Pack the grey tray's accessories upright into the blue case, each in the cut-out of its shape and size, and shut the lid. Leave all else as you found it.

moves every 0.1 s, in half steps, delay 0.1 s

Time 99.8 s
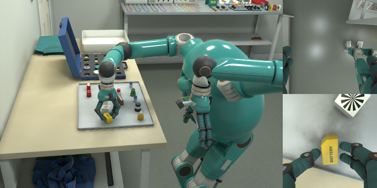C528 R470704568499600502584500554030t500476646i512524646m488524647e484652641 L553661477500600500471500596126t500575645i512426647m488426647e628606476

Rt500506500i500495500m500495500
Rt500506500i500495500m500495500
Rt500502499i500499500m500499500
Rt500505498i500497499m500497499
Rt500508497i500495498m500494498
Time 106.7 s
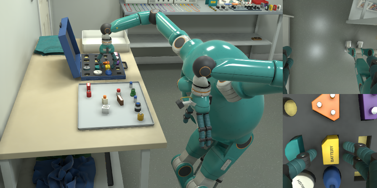C528 R459703712502600502599498516045t500468645i512531647m488531647e529626723 L553661477500600500471500596126t500575645i512426647m488426647e628607476

R500476498
R503460480
R504450448
R508456415500502500500
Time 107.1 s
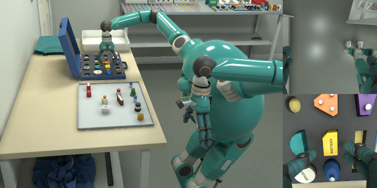C528 R459697709502600502599498516046t500468645i512531647m488531647e530625723 L553661477500600500471500596126t500575645i512426647m488426647e628607476

R511474389500504500500
R512490377500506500500
R512498373498506500500e457524483
R512500373498506498500e448524475
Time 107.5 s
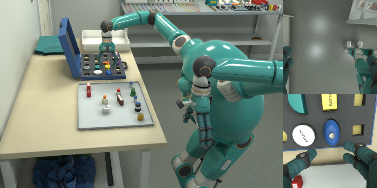C528 R461691685501600502599498513046t500468645i512531647m488531647e526627722 L553661477500600500471500596126t500575645i512426647m488426647e628607476

R512500373500508500500e440530468
R513502373500508500500
R513502373498508500500
R512502373498506500500
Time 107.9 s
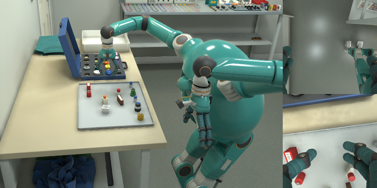C528 R464692654501600502600499507046t500468645i512531647m488531647e510635712 L553661477500600500471500596126t500575645i512426647m488426647e628606476

R512500373500506500500
R512500373500508500500
R512500373498508500500e436520410
R513500373498508500500e441514402
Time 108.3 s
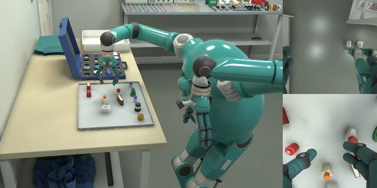C528 R467692627500600502600500501046t500468645i512531647m488531647e495642695 L553661477500600500471500596126t500575645i512426647m488426647e628607476

R512500375500506500500e449514395
R512500373500506500500
R512502373498508500500
R512502373498508500500
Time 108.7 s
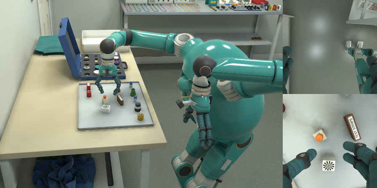C528 R469692600500600502600500496046t500468645i512531647m488531647e485645671 L553661477500600500471500596126t500575645i512426647m488426647e628606476

R514500375500506502500
R514500375500506502500
R512500373498506502500
R510500373498506502500
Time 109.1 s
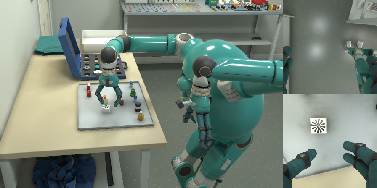C528 R472692576500600503600501492046t500468645i512531647m488531647e483645651 L553661477500600500471500596126t500575645i512426647m488426647e628606476

R512500375498506502500
R512500387498504500500
R510500405
R505504427
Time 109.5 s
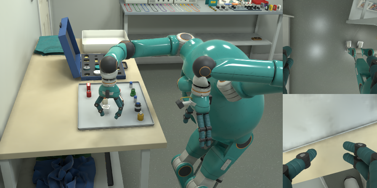C528 R474692550500600502599501488046t500468645i512531647m488531647e488643624 L553661477500600500471500596126t500575645i512426647m488426647e628606476

R503506450498500502500
R502504472
hold
hold
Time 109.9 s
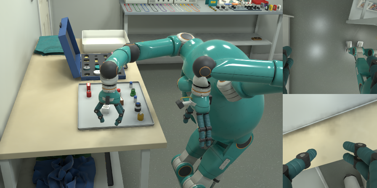C528 R475692541499600502599501488046t500468645i512531647m488531647e494642612 L553661477500600500471500596126t500575645i512426647m488426647e628606476

hold
B500499500
B499495500
B498489500
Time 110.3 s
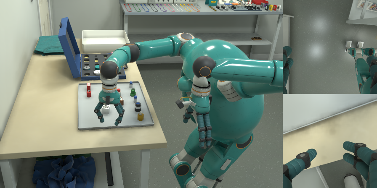C528 R475692541499600502599502488046t500468645i512531647m488531647e494642613 L553661478500600500471500596126t500575645i512426647m488426647e628606477

B498483500
R498500504 B497478500
B496474500
B496470500
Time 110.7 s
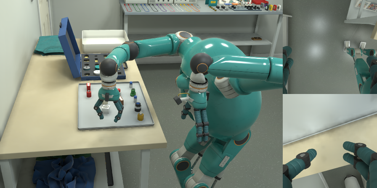C528 R473693550499600502599502488046t500468645i512531647m488531647e493642622 L552661487500600500471500596126t500575645i512426647m488426647e627606485

B496467500
B495465500
B495464500
B495464499
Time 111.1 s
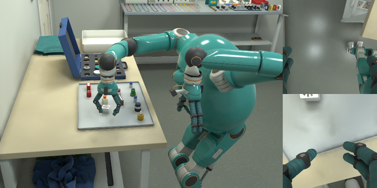C528 R471693565499600502599502488046t500468645i512531647m488531647e490642636 L549661502500600500471500596126t500575645i512426647m488426647e624606500

B495464499
B495466500
B496469500
B496472500
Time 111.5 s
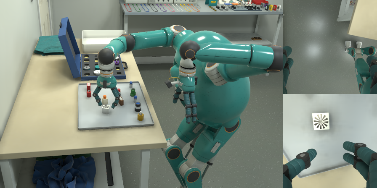C528 R468692580499600501599502488046t500468645i512531647m488531647e488642651 L547660517500600500471500596126t500575645i512426647m488426647e621606515

B496475500
B497480500
B498485500
B499491500
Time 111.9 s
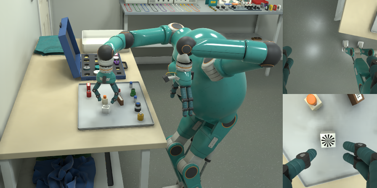C528 R467692590499600501599502488046t500468645i512531647m488531647e487642660 L545660526500600500471500596126t500575645i512426647m488426647e620606524

hold
hold
hold
hold
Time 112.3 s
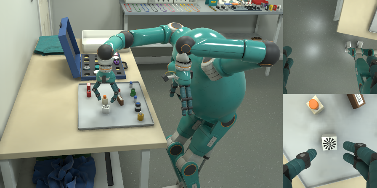C528 R467692590499600502599502488046t500468645i512531647m488531647e486642661 L545661526500600500471500596126t500575645i512426647m488426647e620606525

hold
R500506500
R498516500
R498528502
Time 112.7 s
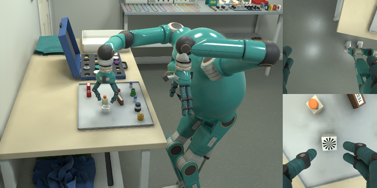C528 R467693590499600502599502488046t500468645i512531647m488531647e486643661 L545661526500600500471500596126t500575645i512426647m488426647e620606525

R498538502
R498540500
R500536500
R500526500
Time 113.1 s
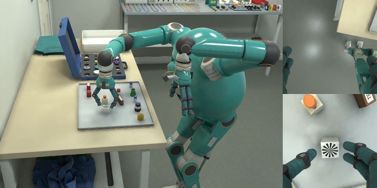C528 R466702590499600502599501488046t500468645i512531647m488531647e486647662 L545661526500600500471500596126t500575645i512426647m488426647e620606525

R500516500
R500508500
hold
hold
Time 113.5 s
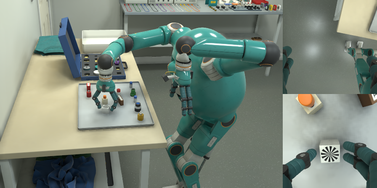C528 R466704590499600502599501488046t500468645i512531647m488531647e486649662 L545661526500600500471500596126t500575645i512426647m488426647e620606525

hold
Rt500504500i500495500m500495500
hold
Rt500505500i500495500m500495500
Rt500504500i500495500m500495500
Rt500504500i500495500m500495500
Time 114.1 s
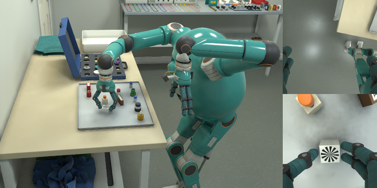C528 R466704590499600502599502488037t500472645i512526647m488526647e486649662 L545661526500600500471500596126t500575645i512426647m488426647e620606525

Rt500504500i500495500m500495500
Rt500504500i500495500m500494500
Rt500502499i500498499m500498499
Rt500505498i500496498m500496498
Rt500508498i500494498m500494498
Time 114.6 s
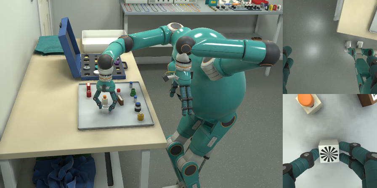C528 R466704590499600502599502488031t500474645i512522647m488522647e486649662 L545661526500600500471500596126t500575645i512426647m488426647e620606525

Rt500509497m500494498
Rt500509498
Ri500493499
Ri500493498m500493498
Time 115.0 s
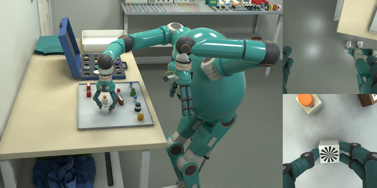C528 R466704590499600502599502488030t500476645i512522647m488522646e486649662 L545661526500600500471500596126t500575645i512426647m488426647e620606525

hold
R500490500
R500476502
R495454512500502500500
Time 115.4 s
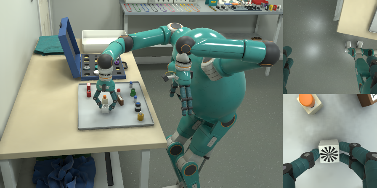C528 R466703590499600502599502488030t500475645i512522646m488522646e486648662 L545661526500600500471500596126t500575645i512426647m488426647e620606525

R490436533500504498500
R482432561500508498500
R474444592500516500500
R469462610500522500500
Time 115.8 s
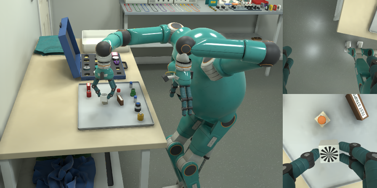C528 R463690600499600501599501483029t500475645i512522646m488522646e482642669 L545661526500600500471500596126t500575645i512426647m488426647e620606525

R466478619502528498500
R464490619502532498500
R464496619502532498500
R466498621502532498500
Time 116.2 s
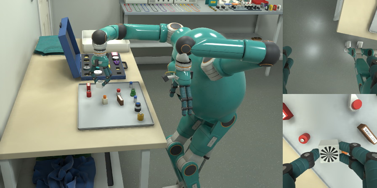C528 R456686625499600501593501463029t500475645i512522646m488522646e476641692 L545661526500600500471500596126t500575645i512426647m488426647e620606525

R466500621502532498500
R464500621502532500500
R464500621500532500500
R466500621500532498500
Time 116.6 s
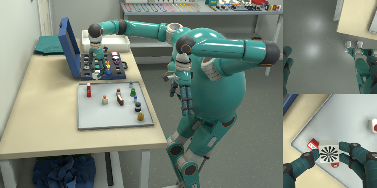C528 R448686654500600502579501439029t500475645i512522646m488522646e478641721 L545661526500600500471500596126t500575645i512426647m488426647e620606525

R466500621502532498500
R464500619502532500500
R464500619502532500500
R464500621502532500500
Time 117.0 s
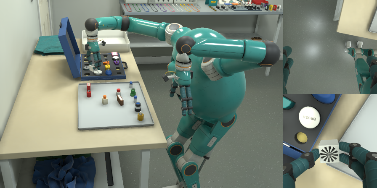C528 R441686677501600502565501424029t500475645i512522646m488522646e482640734 L545661526500600500471500596126t500575645i512426647m488426647e620606525

R464500621502532500500
R466500621500532500500
R466500621500532500500
R464500621502532500500
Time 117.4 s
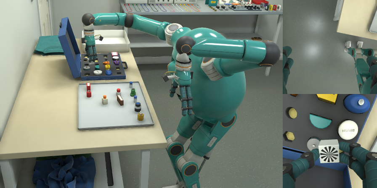C528 R434686703502600501545500411029t500475645i512522646m488522646e489639747 L545661526500600500471500596126t500575645i512426647m488426647e620606525

R464502621502532500500
R466506619502530500500
R468514614502526500500
R471524600502518500500
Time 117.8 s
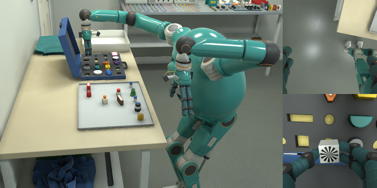C528 R426687729503600501523501403029t500475645i512522646m488522646e494638753 L545661526500600500471500596126t500575645i512426647m488426647e620606525

R477538580502510502500
R483542551502504502500
R492536527
R497524508
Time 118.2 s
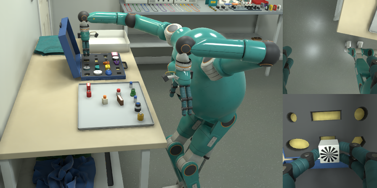C528 R422695744503600502516501401029t500475645i512522646m488522646e494641753 L545661526500600500471500596126t500575645i512426647m488426647e620606525

hold
R500502500
hold
R500500500500502500500
hold
